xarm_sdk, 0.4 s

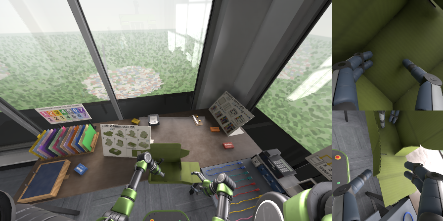R 341 -201 63, 52 60 -61, 83 -17 54, 73, tips 0 -45 146, 12 45 147, -12 44 147. L 435 40 22, 25 -23 -94, -77 -63 -5, 66, tips 0 42 145, 12 -41 147, -12 -41 146. Base. Camera 111 -2 974, 73 -2 -68, -2 -100 0
right.set_servo_cartesian([340.7, -201.2, 63.1, 138.6, -35.9, 105.8])
right.set_gripper_position(489)
right.move_thumb(0.0, -45.2, 145.7)
right.move_index(11.5, 44.6, 146.6)
right.move_middle(-11.5, 44.4, 146.6)
left.set_servo_cartesian([434.6, 40.3, 21.8, -177.0, -19.8, -51.6])
left.set_gripper_position(446)
left.move_thumb(0.0, 42.1, 145.1)
left.move_index(11.5, -41.1, 146.6)
left.move_middle(-11.5, -41.0, 146.5)
base.move(0.0, 0.0, 0.0)

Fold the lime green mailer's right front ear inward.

right.set_servo_cartesian([398.5, -171.0, 65.5, 136.9, -30.9, 116.2])
right.set_gripper_position(486)
right.move_thumb(0.0, -44.9, 145.7)
right.move_index(11.5, 44.4, 146.2)
right.move_middle(-11.5, 44.0, 146.2)
left.set_servo_cartesian([434.3, 40.4, 13.7, -177.1, -19.7, -51.5])
left.set_gripper_position(452)
left.move_thumb(0.0, 42.0, 145.5)
left.move_index(11.5, -41.6, 147.3)
left.move_middle(-11.5, -42.1, 147.5)
base.move(0.0, -0.1, 0.0)
